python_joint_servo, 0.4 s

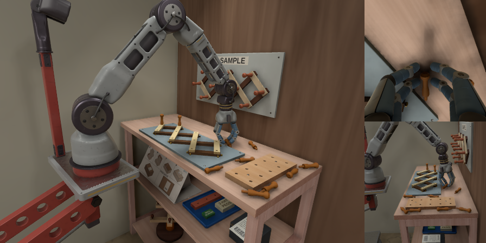R joints 20 35 104 -1 35 21, 842 -197 18, 10 -5 -99, 76 -64 11, 20, tips 19 -18 146, 18 18 147, -18 19 147, -18 -19 147. Torso joints 375. Base. Camera 18 -700 371, 69 67 -28, 70 -71 2
arm.servo_j([0.342, 0.603, 1.811, -0.015, 0.616, 0.374])
arm.gripper.move(0.020)
arm.move_thumb(0.019, -0.018, 0.146)
arm.move_index(0.018, 0.018, 0.147)
arm.move_middle(-0.018, 0.019, 0.147)
arm.move_ring(-0.018, -0.019, 0.147)
torso.move(0.375)
base.move(0.000, 0.000, 0.000)

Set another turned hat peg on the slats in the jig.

arm.servo_j([0.341, 0.605, 1.813, -0.015, 0.611, 0.374])
arm.gripper.move(0.011)
arm.move_thumb(0.019, -0.014, 0.146)
arm.move_index(0.018, 0.013, 0.147)
arm.move_middle(-0.018, 0.014, 0.147)
arm.move_ring(-0.018, -0.013, 0.147)
